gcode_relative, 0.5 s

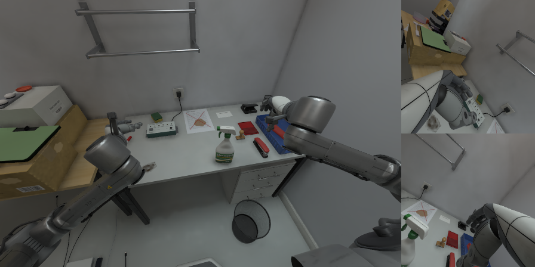R 549 -373 1103, 36 -9 -93, 90 -22 37, 79, tips 11 3 134, 25 98 136, 6 99 136, -12 99 132. L 627 153 1097, 78 -51 -37, -46 -86 21, 34, tips 14 -25 134, 25 -75 135, 6 -76 135, -11 -77 131. Base. Head -11 43. Camera 136 -18 1465, 72 -14 -68, -20 -98 0

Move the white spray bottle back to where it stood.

M2
